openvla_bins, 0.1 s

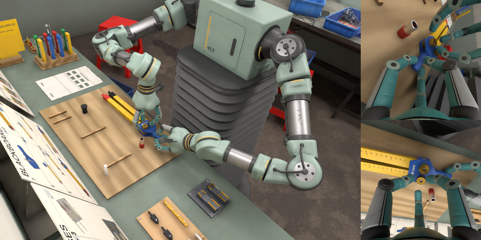R -131 9 1057, -10 74 66, 46 63 -63, 35, tips 0 -24 147, 18 11 146, -30 9 148. L -75 64 1054, -69 -7 72, -28 -90 -35, 14, tips 0 15 147, 14 -8 147, -13 -7 147. Base. Camera 1586, 10 -74 -67

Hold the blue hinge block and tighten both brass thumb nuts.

128 128 128 131 106 109 50 128 128 128 128 128 128 129 128 128 128 128 128 128 128 128 51 128 128 128 128 128 128 128 128 128 128 128 128
